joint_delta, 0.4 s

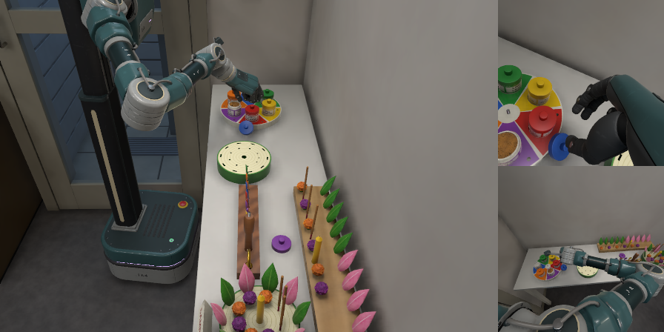R joints 58 55 -82 131 30 -61 84, 442 -45 143, -1 32 -95, 99 11 3, 30, tips 15 25 124, 24 69 125, 6 69 126, -10 40 66, -21 39 59. Torso joints 748. Base. Camera 560 -1229 841, -7 76 -64, 99 10 2

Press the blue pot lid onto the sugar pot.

R350571530435379745604500t500500500i500500500m500500500r500500500l500500500 B500500500
